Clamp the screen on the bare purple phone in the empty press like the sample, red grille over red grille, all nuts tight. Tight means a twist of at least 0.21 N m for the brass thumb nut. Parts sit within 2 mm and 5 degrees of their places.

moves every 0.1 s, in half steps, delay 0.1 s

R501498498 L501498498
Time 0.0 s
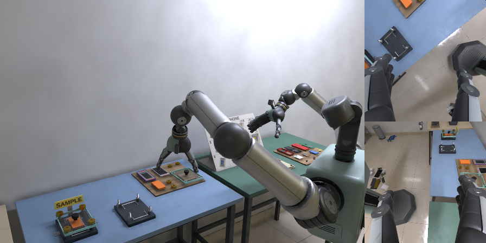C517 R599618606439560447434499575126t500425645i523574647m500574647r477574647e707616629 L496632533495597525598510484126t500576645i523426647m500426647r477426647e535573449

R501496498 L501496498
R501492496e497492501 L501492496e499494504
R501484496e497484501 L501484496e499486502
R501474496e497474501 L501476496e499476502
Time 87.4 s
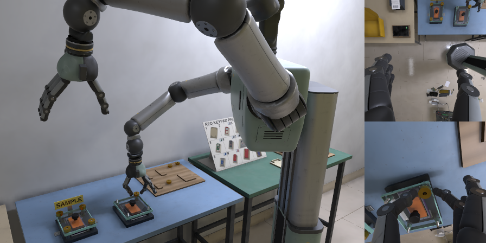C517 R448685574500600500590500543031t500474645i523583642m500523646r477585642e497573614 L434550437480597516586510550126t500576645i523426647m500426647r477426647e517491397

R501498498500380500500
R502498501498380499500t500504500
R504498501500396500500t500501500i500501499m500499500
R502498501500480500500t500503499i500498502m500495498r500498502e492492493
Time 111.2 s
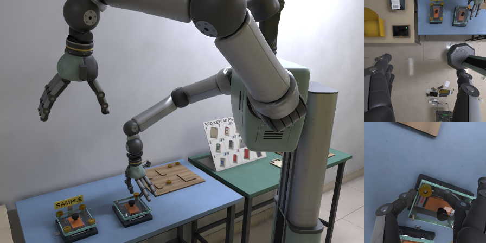C517 R447685573500600500582500443035t500473644i523600631m500526646r477600631e500580614 L434550437480597516586510550126t500576645i523426647m500426647r477426647e517491397

hold
R504494501r500501499
R505474504
R511454511
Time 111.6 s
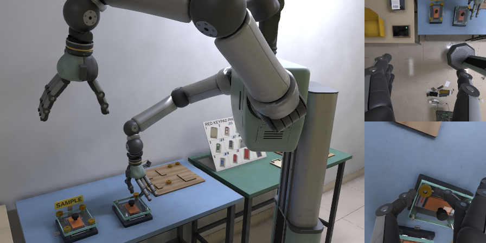C517 R448684573500600500582500443035t500473644i523603629m500526646r477602630e500580614 L434550437480597516586510550126t500576645i523426647m500426647r477426647e517491397

R528452534500494500500
R546464558500486500500t500499500m500501500
R557480575500484500500
R561492581501484498500
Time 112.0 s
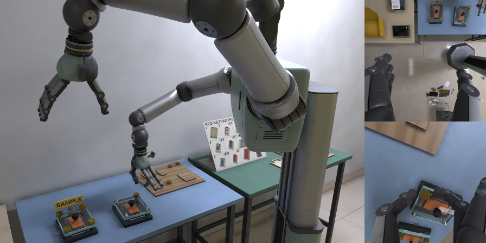C517 R454675582499600500586501448036t500473644i523603629m500526646r477602629e505574623 L434550437480597516586509550126t500576645i523426647m500426647r477426647e517491397

R562498579501484498500
R560498579500484500500e559472548
R560498579500486500500
R560498579500486500500
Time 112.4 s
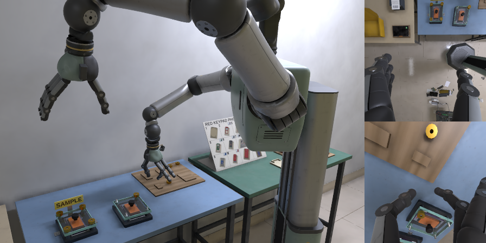C517 R467675600500600501591500459037t500472644i523603629m500526646r477602629e519569635 L434550437480597516586510550126t500576645i523426647m500426647r477426647e517491397

R562500579500484500500
R561506577500484500500
R550524564500486500500
R540544552500488500500
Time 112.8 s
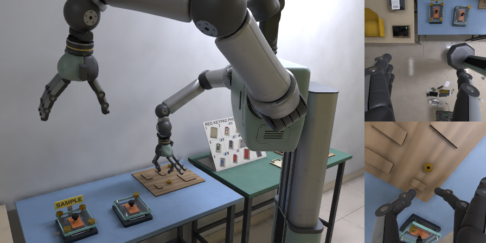C517 R479676617500600500595501469037t500472644i523603629m500526646r477602629e533563643 L434550437480597516586510550126t500576645i523426647m500426647r477426647e517491397

R523550530500492500500
R509544510
R504524500
R503506499500500500500
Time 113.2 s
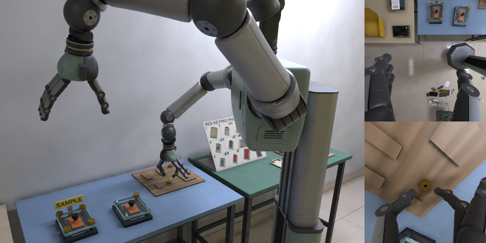C517 R483687622500600500597500474037t500472644i523603629m500526646r477602629e536565644 L434550437480597516586510550126t500576645i523426647m500426647r477426647e517491397

hold
hold
hold
hold
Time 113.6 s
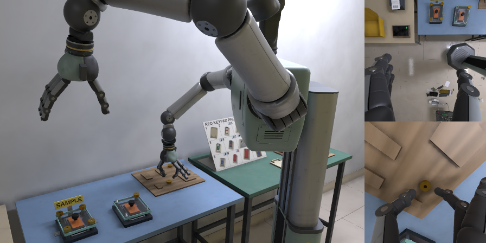C517 R483687622500600500597500474037t500472644i523603629m500526646r477602629e536566644 L434550437480597516586510550126t500576645i523426647m500426647r477426647e517491397

hold
R500498496
hold
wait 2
R504514500
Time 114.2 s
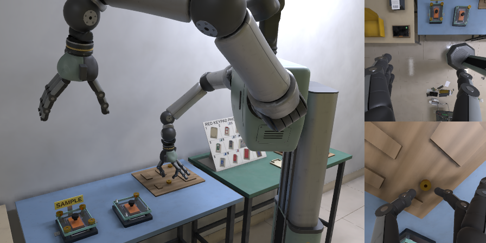C517 R483687622500600500597500474037t500472644i523603629m500526646r477602629e536566644 L434550437480597516586510550126t500576645i523426647m500426647r477426647e517491397

R506530500
R504532500
R502524501
R503514499
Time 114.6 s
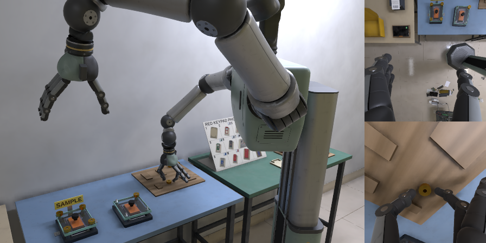C517 R483692622500600500597500474037t500472644i523603629m500526646r477602629e534568642 L434550437480597516586510550126t500576645i523426647m500426647r477426647e517491397

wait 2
Rm500499500
Rt500504500m500495500
Rt500507500m500492500
Rt500511500m500489500
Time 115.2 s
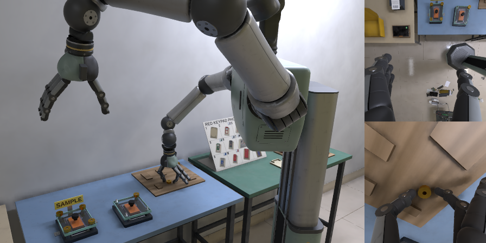C517 R484694622500600500597500474035t500472644i523603629m500525646r477602629e534569642 L434550437480597516586510550126t500576645i523426647m500426647r477426647e517491397

Rt500501500m500498499
Rt500503499i500498501m500494498r500498502
Rt500505498i500495504m500489496r500494505
Rt500507498i500494505m500488496
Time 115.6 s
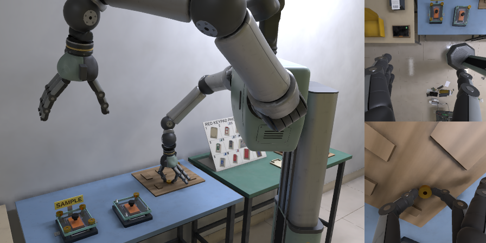C517 R484694622500600500597500474026t500477645i523602630m500520646r477602629e534569642 L434550437480597516586510550126t500576645i523426647m500426647r477426647e517491397

Rt500508498i500494505m500488496r500494505
Rt500509498i500494505r500494505
Ri500494505r500493505
Rt500507498i500493505m500491497r500493505
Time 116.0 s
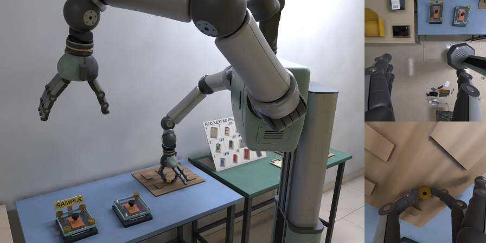C517 R484694622500600500597500474023t500478644i523595635m500518646r477596635e534569642 L434550437480597516586510550126t500576645i523426647m500426647r477426647e517491397

Rt500504499m500495499
R501496498t500503499i500499500m500496499r500497502
R501482498i500501499r500499500
R501464498i500501499r500500499
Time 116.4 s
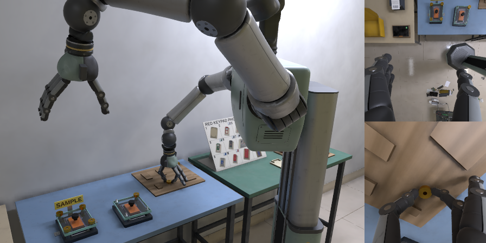C517 R484694622500600500597500474024t500478645i523589640m500519646r477589640e534569642 L434550437480597516586510550126t500576645i523426647m500426647r477426647e517491397

R503446499500498500500i500498501m500494498r500501499
R502434494500496500500i500498501r500499500
R489428472500492500500t500504499i500498501m500493498
R478434445500488500500t500505499i500497502m500492498r500496502
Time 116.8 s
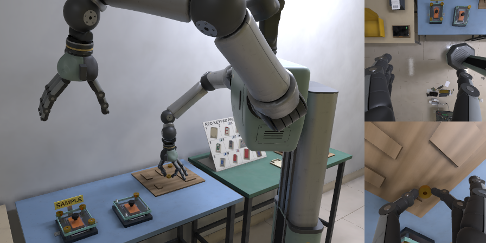C517 R483684622500600500597500475024t500478645i523588640m500519646r477589639e537564644 L434550437480597516586510550126t500576645i523426647m500426647r477426647e517491397

R466460421500488500500t500506498i500495503m500491497r500495503e454502485
R457482404500488500500t500507498i500494503m500489497r500495503
R455492399501488498500t500508498m500488496r500495503
R458494398501490498500i500496502r500495503
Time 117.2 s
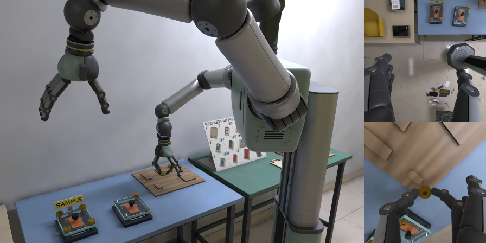C517 R476674606499600500599501484023t500478645i523584642m500519646r477584642e530564642 L434550437480597516586510550126t500576645i523426647m500426647r477426647e517491397

R457494400500490500500t500506498i500496502m500490497r500496502
R459494401500488500500t500504499i500498501m500494498r500498501
R459492399500488500500t500503499i500502499m500495499r500503498
R459492401500490500500i500506497r500506497
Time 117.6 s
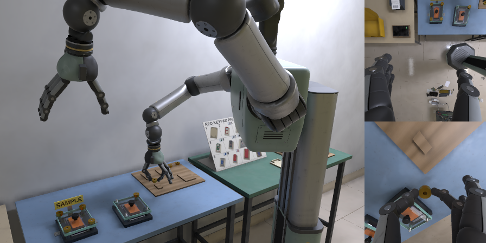C517 R467673585500600500600500492023t500478645i523579644m500519647r477579645e514570631 L434550437480597516586510550126t500576645i523426647m500426647r477426647e517491397

R456494397499490502500i500507496r500507496
R457494400499488502500m500494498e431508422
R457492400500488500500e428494415
R457492400500488500500i500502499r500502499e432490410
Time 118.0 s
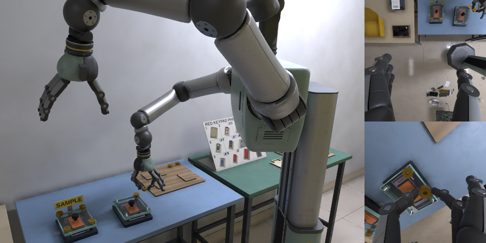C517 R457672563500600500600500501024t500478645i523585641m500520647r477585641e499574617 L434550437480597516586510550126t500576645i523426647m500426647r477426647e517491397

R457494400500490500500e439494406
R458496403499490502500e443488401
R463506411499488502500e454492403
R470518427499488502500
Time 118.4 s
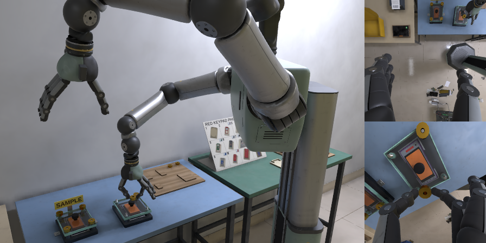C517 R448672541500600500600500509024t500478645i523587640m500519647r477587640e486571597 L434550437480597516586510550126t500576645i523426647m500426647r477426647e517491397

R484534458
R494540483500498500500t500504498i500499501m500493497r500499501
R499528497t500505498i500497502m500491497r500497502
Rt500503499m500495498
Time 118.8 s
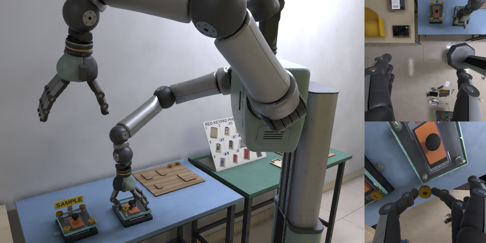C517 R443678530500600500599500514024t500478645i523587640m500519647r477587640e482574584 L434550437480597516586509550126t500576645i523426647m500426647r477426647e517491397

Ri500499500r500499500
Ri500501499r500501499
Ri500502498r500503498
hold
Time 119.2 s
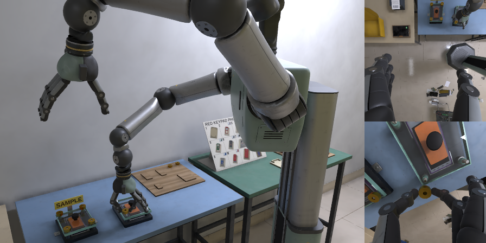C517 R443679531500600500599500514024t500478645i523586641m500519646r477586641e482575583 L434550437480597516586510550126t500576645i523426647m500426647r477426647e517491397

R504498501
hold
R503498503
hold
hold
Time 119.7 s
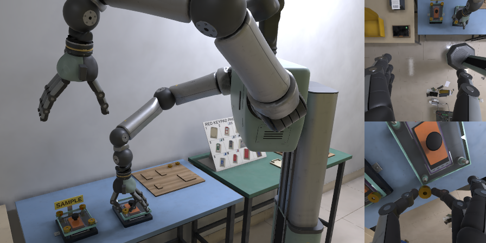C517 R443679531500600500599500514024t500478645i523587640m500519646r477587640e482575584 L434550437480597516586510550126t500576645i523426647m500426647r477426647e517491397

hold
R501500513
R501504524
R502510522
R503514514
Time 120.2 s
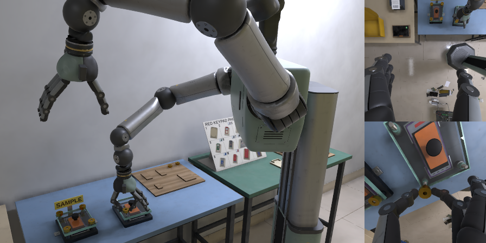C517 R443680534500600500599500514024t500478645i523587640m500519646r477588640e483575585 L434550437480597516586509550126t500576645i523426647m500426647r477426647e517491397

R502514507
R501512503
R503508499
hold
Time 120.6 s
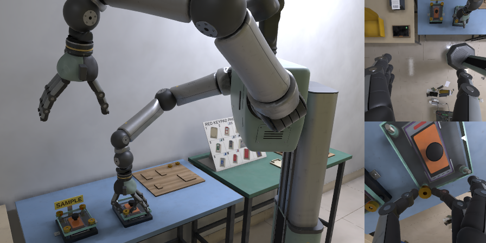C517 R443684535500600500599500514024t500478645i523587640m500519646r477588640e483576586 L434550437480597516586510550126t500576645i523426647m500426647r477426647e517491397

hold
Rt500504499i500501500
R504498501500508500500
R502498501500548500500i500500501r500499500
